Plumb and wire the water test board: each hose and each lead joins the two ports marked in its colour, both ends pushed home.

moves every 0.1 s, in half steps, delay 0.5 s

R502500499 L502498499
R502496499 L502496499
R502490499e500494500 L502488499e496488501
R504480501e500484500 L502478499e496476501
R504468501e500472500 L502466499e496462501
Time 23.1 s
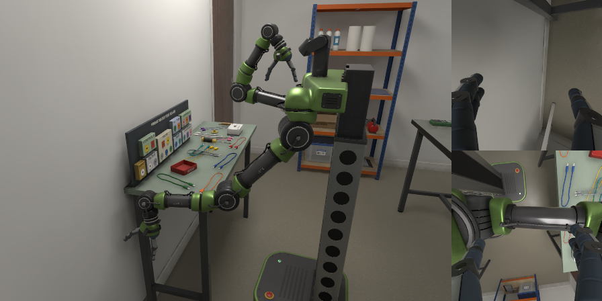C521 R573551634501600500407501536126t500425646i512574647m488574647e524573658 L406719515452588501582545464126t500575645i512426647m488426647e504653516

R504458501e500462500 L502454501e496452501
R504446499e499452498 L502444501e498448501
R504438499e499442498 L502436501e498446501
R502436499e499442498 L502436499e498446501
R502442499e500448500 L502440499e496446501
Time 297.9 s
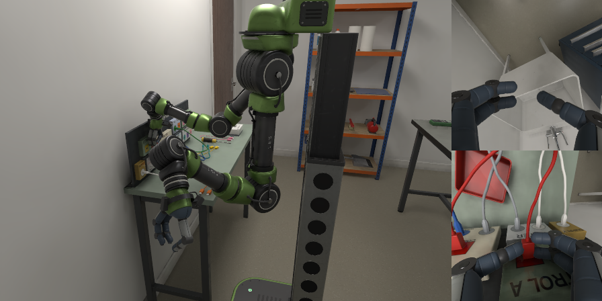C521 R414629596492598484481483403010t500488627i512514631m488515631e497595574 L466621401481595474562491422027t500522629i512479631m488479630e534616459

R561454515506502507500i500502500m500502500 L476504657509578489500
R595464530510504514500 L485504659507580489500
R631480546516512520500i500499500m500499500 L491504659505584490500
R656490560519522521500t500499501 L497504656504586493500
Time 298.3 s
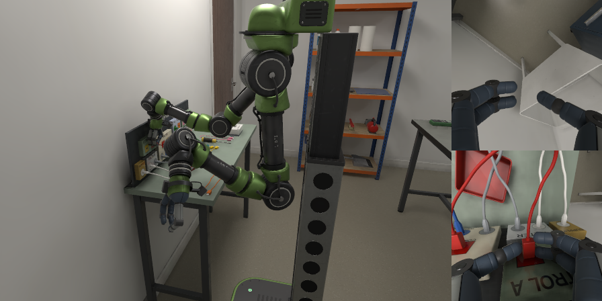C521 R414629596492598484481483403016t500485627i512518631m488518631e497594574 L461621422474595480535490407027t500522629i512479631m488479630e542615459

R673496567520532519500 L502504652502590493500
R678498570522540516500 L506504646502590493500
R678500570522546512500 L513504640500590494500
R675500569522550510500 L517504635501588496500
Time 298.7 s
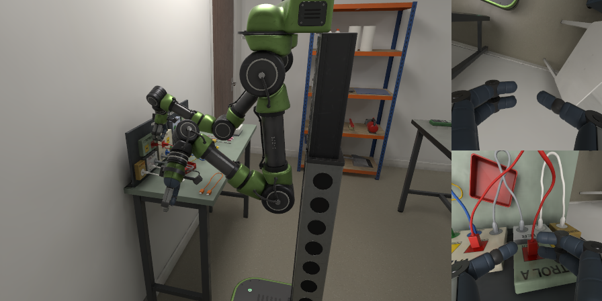C521 R425622600486598488481486403026t500479629i512522631m488522631e509603573 L455622452476597497485493401027t500522629i512479631m488479630e543615452

R675500569521554506500 L516504631501588496500
R675498569520556504500 L512504632499588496500
R674498571519556501500 L505504636499590496500
R674500571516558497500 L497504643497590497500
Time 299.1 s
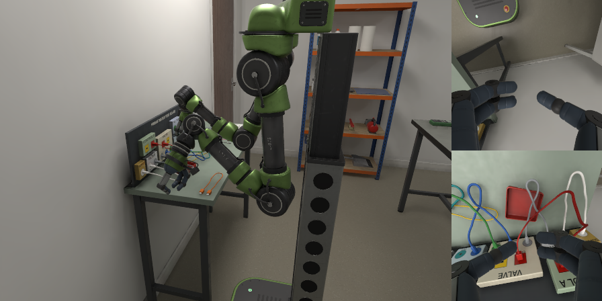C521 R453621612474596504464494407026t500478630i512521631m488521631e534613571 L456623478482598509437495422027t500522629i512479631m488479630e539615450

R672500572510558493500 L491504651497588497500
R672500572506558492500 L487504658497586497500
R662500568500554492500 L486504663498582499500
R651500563495550491500 L486502663498578499500
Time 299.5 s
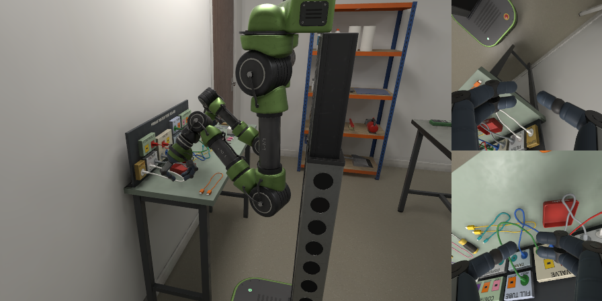C521 R479621622473594521440501420026t500478630i512521631m488521631e550616567 L458624498490599514409497458027t500522629i512479631m488479630e535616451

R622500551488544493500 L489502658498570501500
R593498539484536496500 L488502648498560501500
R555498523487522498500 L491502624500546500500
R526498511493512498500 L493500594500532500500
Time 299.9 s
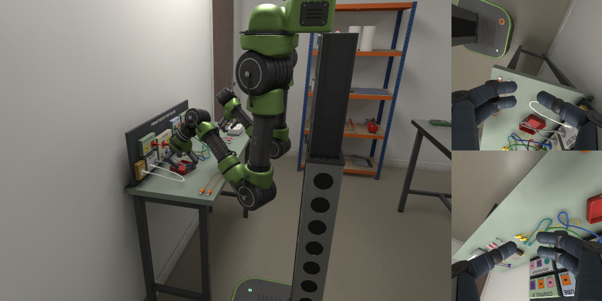C521 R509620635484592535417507444026t500478630i512521631m488521631e560616560 L457625523500599513400499509027t500522629i512479631m488479630e524616461

L496498556502518499500
hold
hold
hold
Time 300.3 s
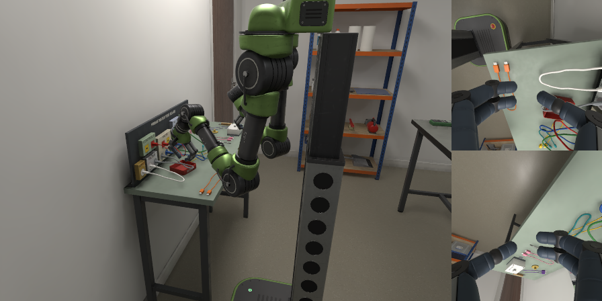C521 R533620645496595531405507469026t500478630i512521631m488521631e557616563 L455626554506599509415500553027t500522629i512479631m488479630e511612480

hold
R502500499
hold
hold
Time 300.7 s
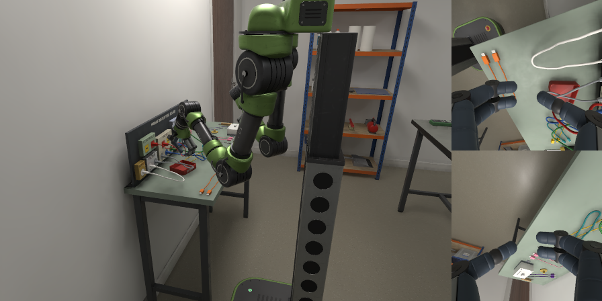C521 R534620646498596529404507472026t500478630i512521631m488521631e556616564 L454627563507599508421501562027t500522629i512479631m488479630e509610485

L498498494
hold
hold
hold
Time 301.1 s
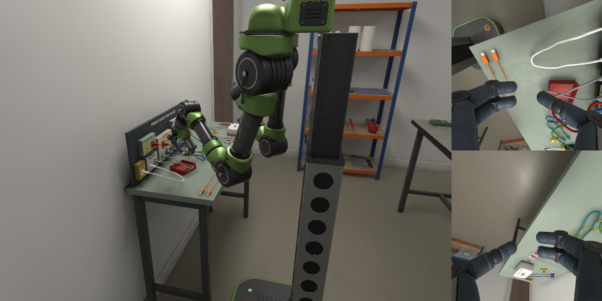C521 R534620646498596529404507472026t500478630i512521631m488521631e556616564 L454627563507599509421500562027t500522629i512479631m488479630e509610485

hold
B500498500
B500494500
B500487500
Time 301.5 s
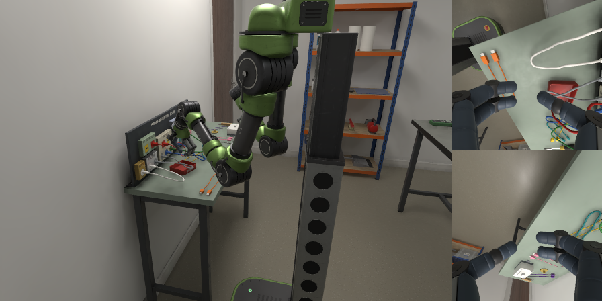C521 R535620646498596529404507472026t500478630i512521631m488521631e556616564 L454626563507599509421500561027t500522629i512479631m488479630e508610484

B500480500
B500472500
B500466500
B500460500
B500456500
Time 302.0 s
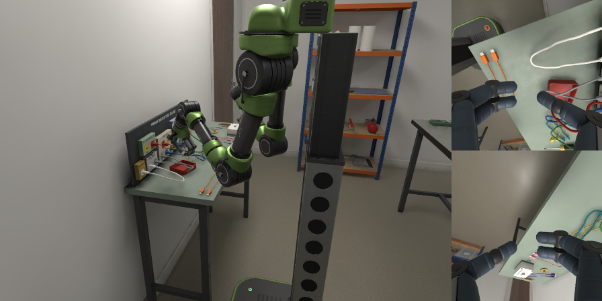C521 R535620648498595530404507472026t500478630i512521631m488521631e557616566 L454626565507599509421500561027t500522629i512479631m488479630e509610487

B500451501
B500447501
B500443500
B500440500
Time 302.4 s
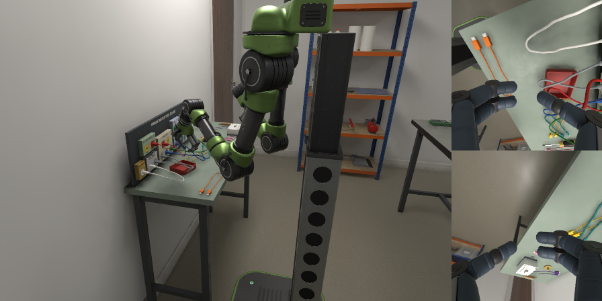C521 R539620663498596530404507472026t500478630i512521631m488521631e561616580 L458626579507599509421500561027t500522629i512479631m488479630e513610501

B500438500
B500437500
B500436500
B500437501
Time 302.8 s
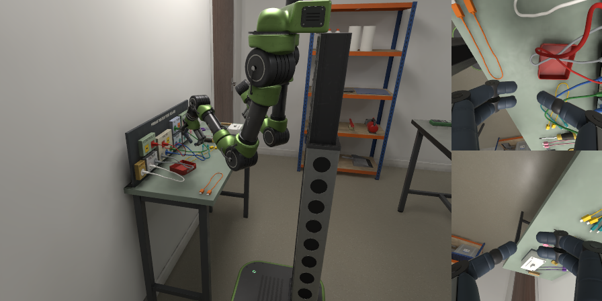C521 R545620685498596530404507472026t500478630i512521631m488521631e567616603 L464626602507599509421500561027t500522629i512479631m488479630e519610523

B499438501
B499439500
B500442500
B500446500
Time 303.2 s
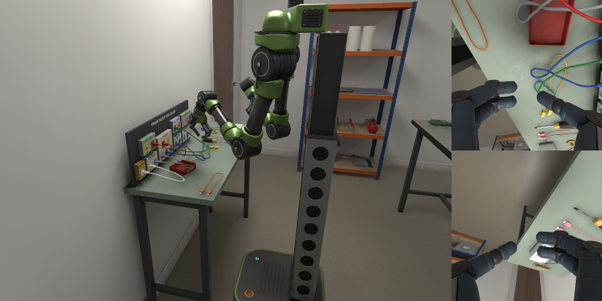C521 R552620712498596529404507472026t500478630i512521631m488521631e574616630 L471626629507599509421500561027t500522629i512479631m488479630e526610550

L501500496 B500449500
B500453500
B500459501
B500465500
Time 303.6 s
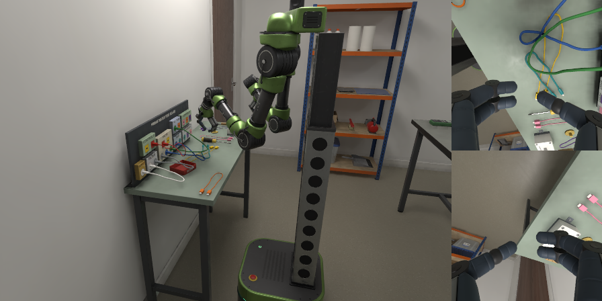C521 R559620738498596529404507472026t500478630i512521631m488521631e581616656 L478626655507599509421500561027t500522629i512479631m488479630e533610576

B500471500
B500478500
B500484500
B500491500
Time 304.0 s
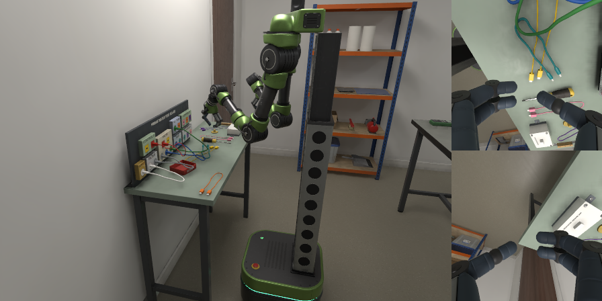C521 R563621757498596529404507472026t500478630i512521631m488521631e585616672 L483627673507599509421500561027t500522629i512479631m488479630e537610592

hold
hold
L500520494
L503544495
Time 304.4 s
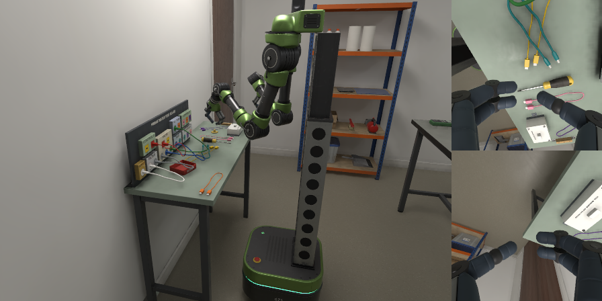C521 R566621768498596529404507472026t500478630i512521631m488521631e588616684 L486627684507599509421500561027t500522629i512479631m488479630e541610605

L503578495
L502600493
L502614491
L501616489502502501500
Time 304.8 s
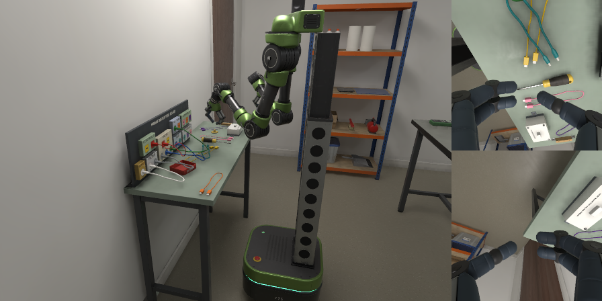C521 R567620769498596529404507472026t500478630i512521631m488521631e589616687 L486627685507599509421500561027t500522629i512479631m488479630e542610607

L502598491
L502576493
L503544497
hold
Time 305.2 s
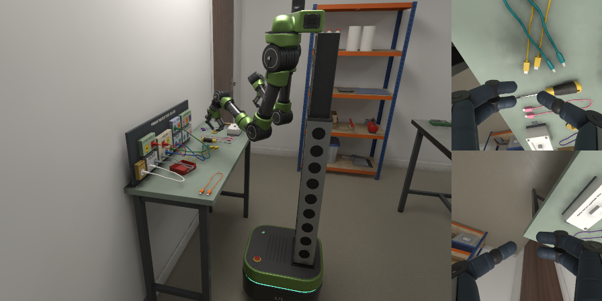C521 R567621769498596529404507472026t500478630i512521631m488521631e589616687 L486643685508599508421501561027t500522629i512479631m488479630e545612602

L501504498
hold
hold
L508514493500498500500
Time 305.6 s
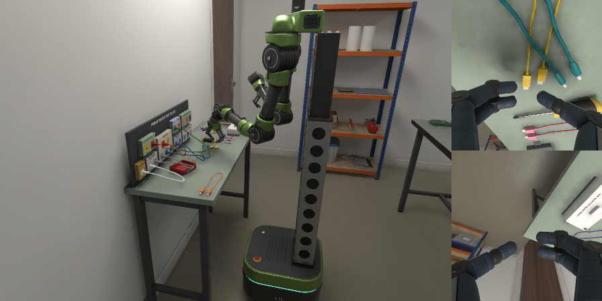C521 R567620769498596529404507472026t500478630i512521631m488521631e589616687 L486657684507599509421500562027t500522629i512479631m488479630e547613599

L514532492498496501500
L514542492
L509540495500498500500
L500530500
L493524504
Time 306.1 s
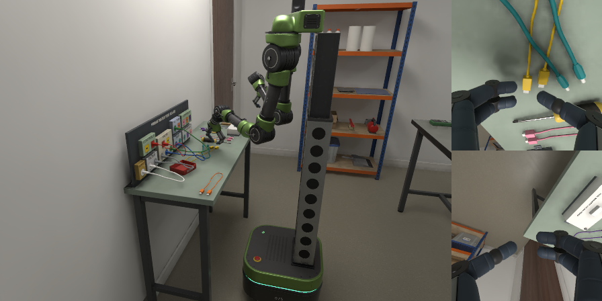C521 R567620769498596529404507472026t500478630i512521631m488521631e589616687 L487658684507599509421500562027t500522629i512479631m488479630e548613598

L491516505
L493516504
L494510502t500501501
hold
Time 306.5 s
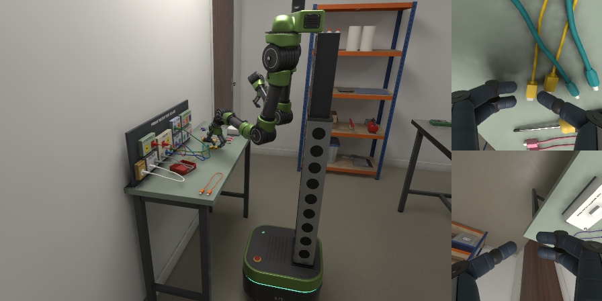C521 R567620769498596529404507472026t500478630i512521631m488521631e589616687 L488665683507599509420500560027t500522629i512479631m488479630e549614597

hold
Lt500502502i500500501
hold
hold
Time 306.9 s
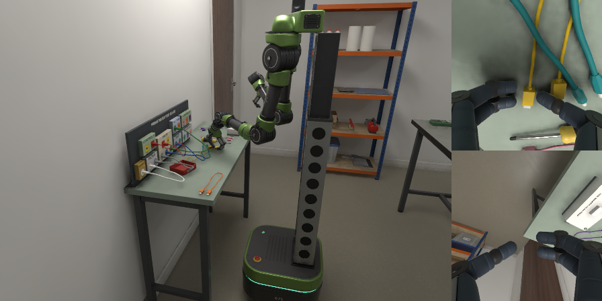C521 R567620769498596529404507472026t500478630i512521631m488521631e589616687 L487668684507599509420500560026t500522629i512479630m488479630e548613598

Lt500496501i500508501m500508500
Li500510501m500510500
Lt500496500i500505500m500505500
L503504497t500496500i500504500m500504500
Lt500498499i500501499m500501499
Lt500494497i500505498m500505497
